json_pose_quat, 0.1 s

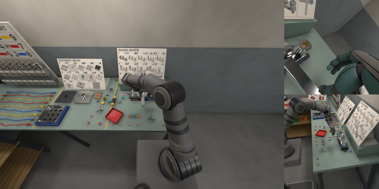R 479 140 959, 0 0 -100, 12 -99 0, 34, tips 12 17 104, 20 63 105, 6 64 105. Base. Head 0 50. Camera 17 159 1526, 64 0 -77, 0 -100 0
{"arm": {"position": [0.479, 0.140, 0.959], "rotation": [0.001, 0.998, 0.062, 0.000], "gripper": 0.034, "thumb": [0.012, 0.017, 0.104], "index": [0.020, 0.063, 0.105], "middle": [0.006, 0.064, 0.105]}, "base": [0.000, 0.000, 0.000], "head": [-0.001, 0.873]}

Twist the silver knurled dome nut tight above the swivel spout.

{"arm": {"position": [0.479, 0.140, 0.967], "rotation": [0.001, 0.998, 0.062, -0.001], "gripper": 0.036, "thumb": [0.013, 0.015, 0.104], "middle": [0.006, 0.063, 0.105]}}
